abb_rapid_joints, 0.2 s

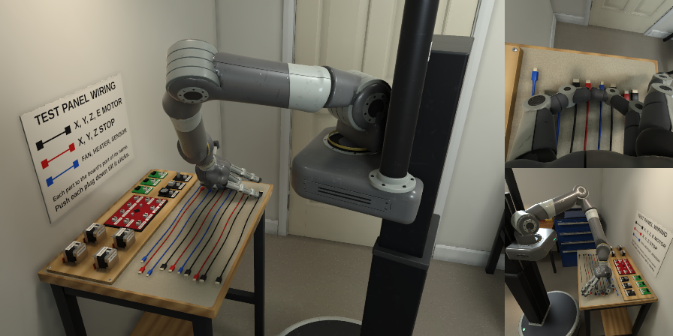R joints -51 72 -48 117 -138 -22 -21, 510 -108 8, 4 -59 -81, -97 -23 12, 0, tips 0 -9 155, 30 114 166, 0 11 160, -30 123 158. Torso joints 848. Base. Camera -155 898 694, 43 -78 -45, -88 -48 -1
MoveAbsJ [-50.7,71.8,-48.1,116.5,-137.7,-22.4,-21.4], vmax, fine, tool0;
g_MoveTo 0.0;
Set_thumb [0.0,-9.5,155.1];
Set_index [30.3,113.6,166.3];
Set_middle [0.0,11.2,160.1];
Set_ring [-30.3,123.0,158.4];
Set_torso [848.0];
Set_base [0.0,0.0,0.0];

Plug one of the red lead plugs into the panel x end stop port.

MoveAbsJ [-50.4,72.0,-47.7,116.7,-137.6,-21.4,-21.7], vmax, fine, tool0;
Set_thumb [0.0,-8.5,156.1];
Set_index [30.3,117.4,163.1];
Set_middle [0.0,6.2,157.1];
Set_ring [-30.3,115.0,164.5];
